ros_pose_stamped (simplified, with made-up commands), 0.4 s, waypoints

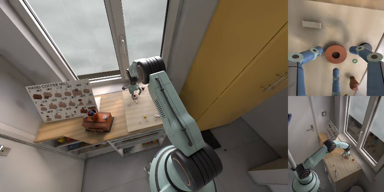R 612 -43 39, -1 0 -100, 78 -62 -1, 74, tips 0 -45 146, 39 22 147, -38 22 147. Base. Camera 37 172 733, 57 -31 -76, -48 -88 0
pose: {position: {x: 0.6116, y: -0.0425, z: 0.0390}, orientation: {x: -0.901, y: -0.434, z: 0.006, w: 0.004}}
gripper: {position: 0.0737}
thumb: {thumb_x: 0.0000, thumb_y: -0.0452, thumb_z: 0.1465}
index: {index_x: 0.0390, index_y: 0.0225, index_z: 0.1467}
middle: {middle_x: -0.0385, middle_y: 0.0221, middle_z: 0.1470}
base: {forward: 0.0000, left: 0.0000, turn_left: 0.000}

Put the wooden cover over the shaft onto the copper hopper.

pose: {position: {x: 0.6116, y: -0.0425, z: 0.0250}, orientation: {x: -0.898, y: -0.440, z: 0.004, w: 0.003}}
gripper: {position: 0.0741}
thumb: {thumb_x: 0.0000, thumb_y: -0.0459, thumb_z: 0.1468}
index: {index_x: 0.0396, index_y: 0.0229, index_z: 0.1463}
middle: {middle_x: -0.0386, middle_y: 0.0222, middle_z: 0.1469}
base: {forward: -0.0001, left: 0.0001, turn_left: 0.000}
